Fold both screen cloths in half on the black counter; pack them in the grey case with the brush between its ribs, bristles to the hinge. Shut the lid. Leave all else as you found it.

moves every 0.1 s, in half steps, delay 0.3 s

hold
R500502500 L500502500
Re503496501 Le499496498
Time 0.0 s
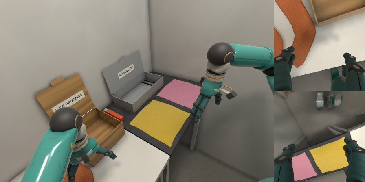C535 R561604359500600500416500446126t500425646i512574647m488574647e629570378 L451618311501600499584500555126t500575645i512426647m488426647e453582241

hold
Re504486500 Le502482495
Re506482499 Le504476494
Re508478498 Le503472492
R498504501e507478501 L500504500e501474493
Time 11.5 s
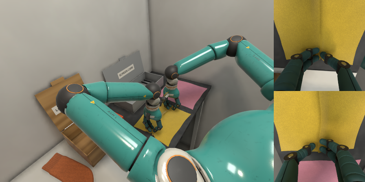C535 R534642407501600504420498560009t500481646i512508647m488505647e606560413 L506642369497600499580502440000t500510647i512492648m488495647e450557331

Rt500514495i500489495m500491495 Lt500486493i500513495m500508496
Rt500514494i500487494m500490495 Lt500485493i500515494m500510495
hold
Rt500508497m500493497
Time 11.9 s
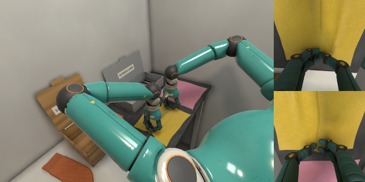C535 R534643408500600504420498560000t500491643i512501645m488499644e606561413 L505642369496600499580502440000t500503644i512494647m488499645e450557331

Rt500507497
hold
Rt500507497i500495498
hold
Rm500493497
R500494500 L501496497
R500484500i500495498 L501486497
R504482498t500503498i500500499m500498498 L503484496t500496497i500506497m500503498
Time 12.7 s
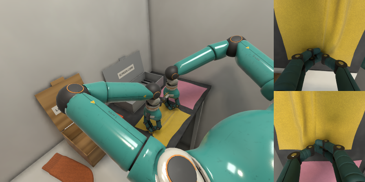C535 R535643407501600504420498560000t500493642i512497643m488497644e606561413 L505642369496600499580502440000t500501643i512495647m488499645e450557331

R510492493t500492501i500514502m500513501 Lt500511501i500488501m500489500
R510498493499500498500t500481503i500527503m500527502 L502498499t500523503i500480502m500482501
R504500496t500479504i500524503m500524503 L500500500499500498500t500522503i500475502m500476502
Rt500486502i500519501m500520501 Lt500520501i500480501m500481501
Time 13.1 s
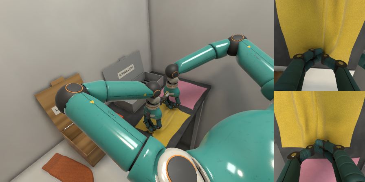C535 R536640407501600504420498560000t500492642i512500644m488500644e607559413 L506639368496600498580502440000t500502642i512498645m488497645e450556331

L500500500t500511500
Lt500506500i500495500m500495500
Rm500502500
hold
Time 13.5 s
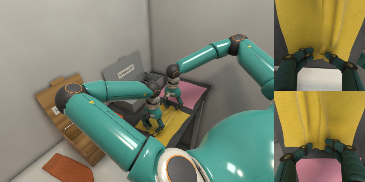C535 R536640406502600504420499560038t500471646i512527646m488527646e607559413 L506639368497600498580501440038t500528645i512473646m488473646e449556330

hold
R500506500498500501500 L500506500
R501512502 L500512500
R501516502498500501500 L500516500502500499500
R500514500 L499516498
hold
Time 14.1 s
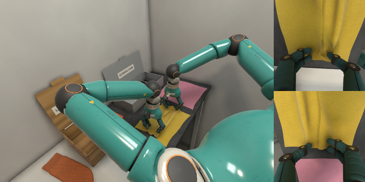C535 R536641406501600503420499560039t500471645i512528646m488528646e607560413 L506640368497600498580501440040t500529645i512472646m488472647e450556331

R500508500
Lt500501501
hold
hold
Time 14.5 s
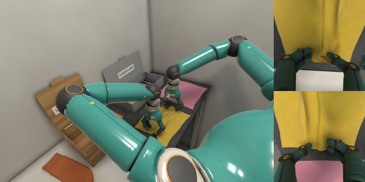C535 R537642406501600502420500560039t500471645i512528646m488528646e607561414 L506642368498600499580501440039t500528645i512472646m488472647e449557331

Rt500504500i500496500m500496500 Lt500496501i500505500m500505500
hold
Rm500496500 Lt500495500m500505500
Rt500499500i500495500m500496500 Lt500494500i500505500m500505500
Rt500499500m500496500 Lt500499500m500505500
Ri500495500m500496500 Li500505500m500505500
Ri500495500m500496500 Li500505500m500505500
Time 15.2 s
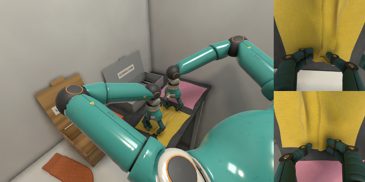C535 R537642406501600502420500560036t500472645i512527646m488524646e607561414 L507642368498600499580501440032t500526646i512477646m488477647e449557331

Ri500495500m500496500 Li500505500m500505500
Ri500498500m500496500 Li500505500m500505500
Ri500499499m500496500 Li500505500m500505500
Rm500496500 Li500505500m500505500
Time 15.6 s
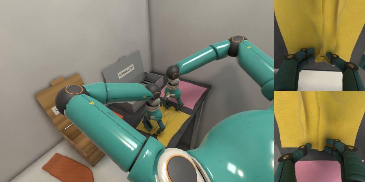C535 R536642407501600503420499560034t500470645i512525647m488519646e607561414 L506642368498600499580501440028t500527646i512482647m488483647e449557331

Ri500499500m500496500 Li500505500m500505500
Rt500499500i500501500m500496500 Li500505500m500506500
Rm500495500 Li500505500m500506500
Rm500495500 Li500506500m500506500
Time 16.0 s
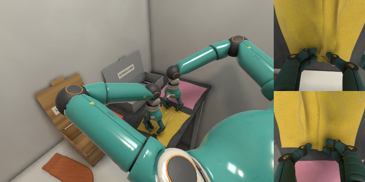C535 R536642406501600502420499560031t500471645i512525646m488515646e607561414 L507642368498600499580501440022t500527646i512487647m488488647e449557331

Rm500495500 Li500506500m500506500
R501508497498500501500m500499499 Li500506500m500506500
Rt500506499i500495499m500495498 Li500507499
Rt500512497i500491498m500491496 Lt500495499i500505498m500503498
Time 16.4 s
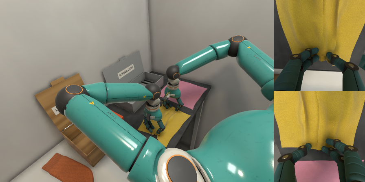C535 R536642407501600503420499560031t500470645i512525646m488512647e607561414 L506642368498600499580501440016t500527646i512492647m488496647e449557331

Rt500515496i500488497m500489495 Lt500489497i500509496m500507496
R498506501t500514497m500491497 Lt500483495i500511494m500510494
Rt500509498i500492498m500493498 Lt500484495i500510495m500510495
Rt500506499i500493499m500495499 Lt500488496i500508496
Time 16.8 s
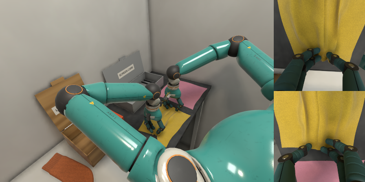C535 R537643406501600502420499560020t500475644i512520645m488506644e608561414 L506642368498600499580501440011t500526646i512496647m488500646e449557331

Rt500505499i500493499m500495499
Rt500505499m500494499
Rt500506499i500496500m500493499
Ri500496499m500493498
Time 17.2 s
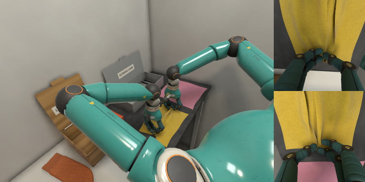C535 R536643406500600502420499560003t500486641i512512643m488500643e608561414 L506642368498600499580501440000t500517643i512501644m488504644e449557331

Rt500507498i500496499m500492497
Rt500508497i500496499m500491497
hold
Rt500509497i500497500
Ri500497499m500491496
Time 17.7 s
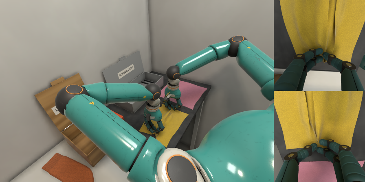C535 R536643406500600502420499560000t500486643i512507643m488499644e608561414 L506642368498600499580501440000t500517643i512501644m488503644e449557331

hold
Rt500509497i500496499m500490496
R500498500t500509497 L500498500
R502486499502500499500 L500484500498500501500
R504466498t500509496i500497499e505476493 L502466499t500491497i500508497
R506446495500500500500t500509496i500497499e513466491 L506448495m500508496e504468485
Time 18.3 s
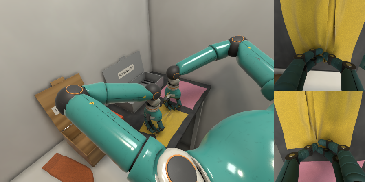C535 R536643406501600502420499560000t500488643i512505643m488498645e608561414 L506642368498600499580501440000t500517643i512502644m488503644e449557331

R512436492498500501500e522466491 L513436489501500497500e502464477
R515428490495500503500e529468490 L516428488503500496500t500490496e500466473
R513444491t500509496i500497499 L513444489503500496500e498476479
R506472495 L506472495
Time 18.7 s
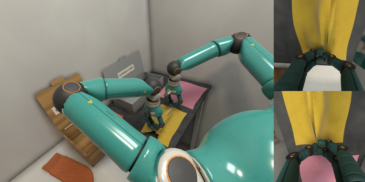C535 R538631405500600502420499560000t500489643i512503643m488498645e610555412 L508630367499600499580501440000t500517644i512503644m488504645e450551328

hold
hold
hold
hold
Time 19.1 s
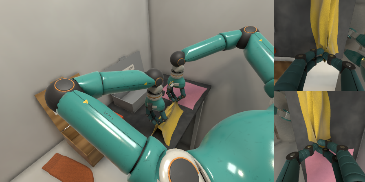C535 R539625404500600500420500560000t500489643i512503643m488498645e614552411 L509624366500600500580500440000t500517644i512503644m488504645e450548325

hold
R519470480 L520470477
R538440459 L542440455
R542428450 L550430448
R535446458 L540446455e519462488
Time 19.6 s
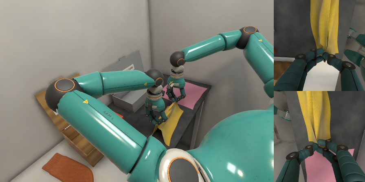C535 R541623403500600500420500560000t500489643i512503643m488498645e615550411 L511622365500600500580500440000t500517644i512503644m488504645e450547325

R505490488 L508488485e505486493
R477530516 L478530515e489516501
R458546532 L458546532500500500500
R453542536501500502500 L452542537501500502500
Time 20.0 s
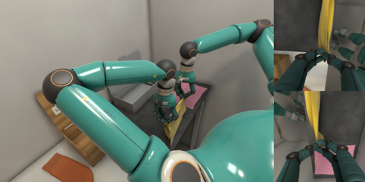C535 R547612395499600501420499560000t500489643i512503643m488498645e621545408 L518612356499600501580501440000t500517644i512503644m488504645e453540322

R452534537503500505500 L450534538503500505500
R450532538505500506500e460518504 L450532538505500506500
R451534540505500506500e459516502 L450534538505500506500
R450536538505500506500 L450538538505500506500
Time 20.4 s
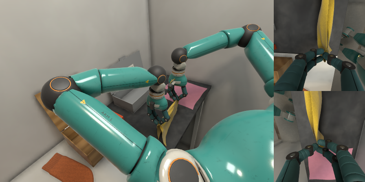C535 R536622403498600501420497560000t500489643i512503643m488498645e613551411 L507621365497600502580503440000t500517644i512503644m488504645e449547323

R453542536506500508500 L453540536505500506500
R457546535506500508500 L456546533505500506500e496516504
R461544530505500506500 L461544530505500506500e496516506
R466540526505500506500 L466540526505500506500e495520507
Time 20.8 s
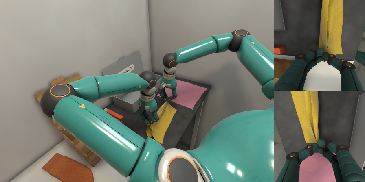C535 R525631411493600505420491560000t500489643i512503643m488498645e604556411 L496630373493600505580508440000t500517644i512503644m488504645e446552322

R471538523 L470538521504500504500e497520508
R477532520502500504500 L478532518
R489520510 L487518511501502502500
hold
